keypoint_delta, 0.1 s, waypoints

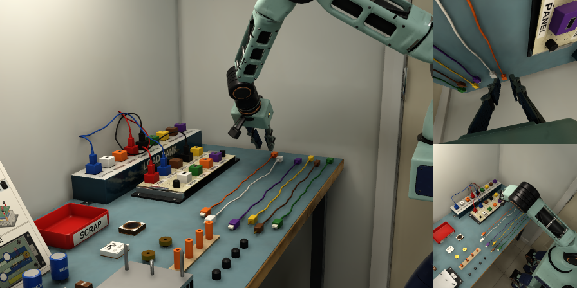R 131 416 1515, 27 73 63, -90 -4 42, 26. Base. Camera 479, 0 27 96, 100 1 0

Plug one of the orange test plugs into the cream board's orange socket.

R505515503502497502502499502 B501499500
